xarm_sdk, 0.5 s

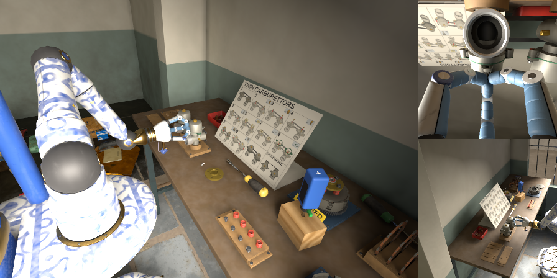R 470 277 962, 100 -2 -1, 3 87 50, 3, tips 0 -9 132, 9 6 132, -7 4 132. Base. Camera 118 -483 1410, 44 73 -52, 86 -50 2
arm.set_servo_cartesian([470.2, 277.3, 962.0, 91.5, 60.3, 90.0])
arm.set_gripper_position(15)
arm.move_thumb(0.0, -9.0, 131.9)
arm.move_index(9.5, 5.5, 132.3)
arm.move_middle(-6.8, 4.0, 132.4)
base.move(0.0, 0.0, 0.0)

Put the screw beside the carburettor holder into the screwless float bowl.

arm.set_servo_cartesian([467.7, 277.0, 966.1, 96.8, 66.7, 94.8])
arm.set_gripper_position(2)
arm.move_thumb(0.0, -7.1, 130.8)
arm.move_index(5.7, 3.4, 129.9)
arm.move_middle(-3.8, 2.7, 130.6)
base.move(0.0, 0.1, 0.0)
